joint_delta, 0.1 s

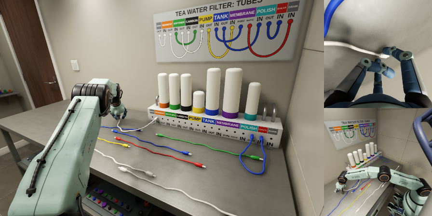R joints -37 53 43 -5 46 -4, 613 488 16, 36 32 -87, 65 59 48, 31, tips 0 29 103, 19 10 147, -18 10 147. Torso joints 164. Base. Camera -52 -248 430, 80 49 -35, 50 -86 -6

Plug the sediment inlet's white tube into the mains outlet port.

R501505503501493499500t500500500i500500499m500500500 B500500500
